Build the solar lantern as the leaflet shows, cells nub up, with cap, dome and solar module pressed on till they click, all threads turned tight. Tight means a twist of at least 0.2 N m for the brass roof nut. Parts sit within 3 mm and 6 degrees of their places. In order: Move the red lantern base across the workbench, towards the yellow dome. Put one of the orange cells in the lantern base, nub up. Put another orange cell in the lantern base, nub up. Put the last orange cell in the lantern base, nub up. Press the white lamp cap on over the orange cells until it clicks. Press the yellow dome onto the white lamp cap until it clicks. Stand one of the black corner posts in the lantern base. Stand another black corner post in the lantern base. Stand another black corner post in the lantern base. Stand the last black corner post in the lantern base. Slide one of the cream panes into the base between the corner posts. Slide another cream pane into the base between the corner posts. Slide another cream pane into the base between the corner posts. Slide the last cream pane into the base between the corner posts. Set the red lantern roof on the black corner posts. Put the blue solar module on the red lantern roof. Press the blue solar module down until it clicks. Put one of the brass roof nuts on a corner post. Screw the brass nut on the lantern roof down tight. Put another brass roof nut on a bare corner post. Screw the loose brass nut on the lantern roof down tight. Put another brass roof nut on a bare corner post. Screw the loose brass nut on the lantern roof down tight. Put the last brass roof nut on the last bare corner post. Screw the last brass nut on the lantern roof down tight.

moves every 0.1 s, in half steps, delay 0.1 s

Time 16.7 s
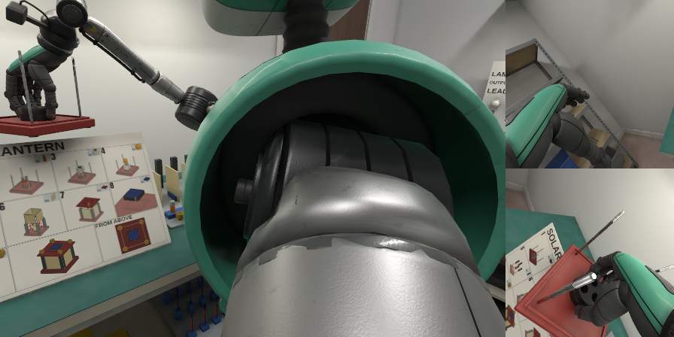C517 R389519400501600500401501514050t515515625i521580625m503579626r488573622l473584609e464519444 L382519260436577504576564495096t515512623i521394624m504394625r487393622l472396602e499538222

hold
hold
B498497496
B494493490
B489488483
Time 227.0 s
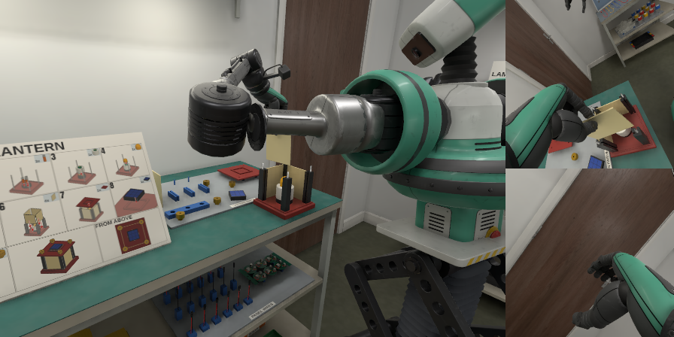C517 R641518564473576559468435570071t515504625i521590625m504590625r488590622l473591609e724512463 L520535463510599505437510423000t515457624i516446625m507455563r489457556l478458551e487514364

hold
hold
L503512503500504506500
L502528508499508511500
L500540508498508509500
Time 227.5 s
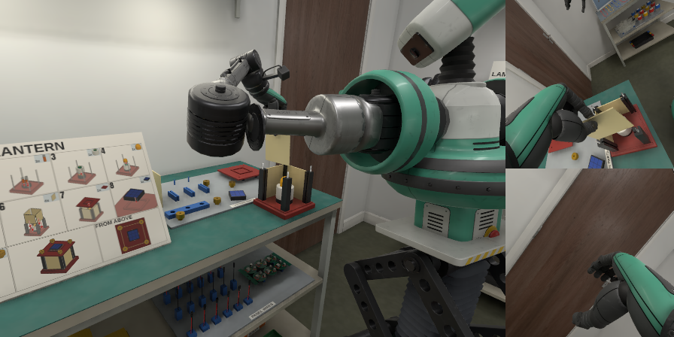C517 R640519565474577559468436570071t515504625i521590625m504590625r488590622l473591609e723512463 L520537464507600504435508424000t515457624i516446625m507455563r489457556l478458551e486514366

L499540504
L500526500
hold
hold
hold
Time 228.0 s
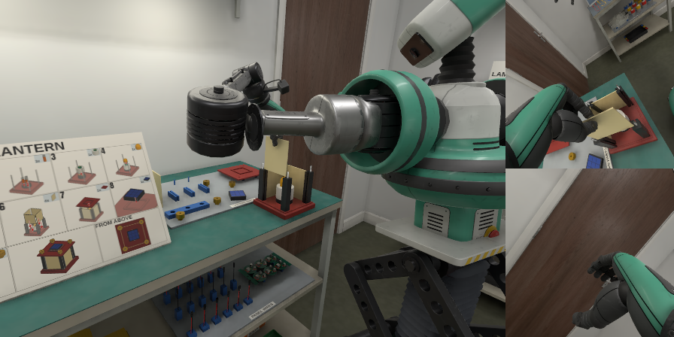C517 R640519565474577559468436570071t515504625i521590625m504590625r488590622l473591609e723512464 L520544465505600504433506426000t515457624i516446625m507455563r489457556l478458551e486515366

Lt506476489
hold
hold
L500502500
L500506500
L500508500
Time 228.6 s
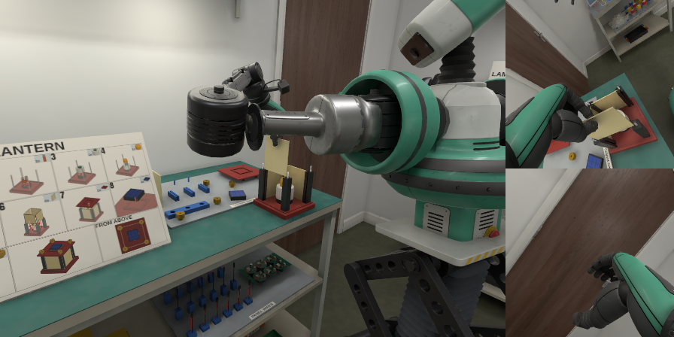C517 R640519565474577559468436570071t515504625i521590625m504590625r488590622l473591609e723512463 L520544465505600504433506426000t515458624i516446625m507455563r489457556l478458551e486515366

L500508500
L500508500
L500508500
L501498498
hold
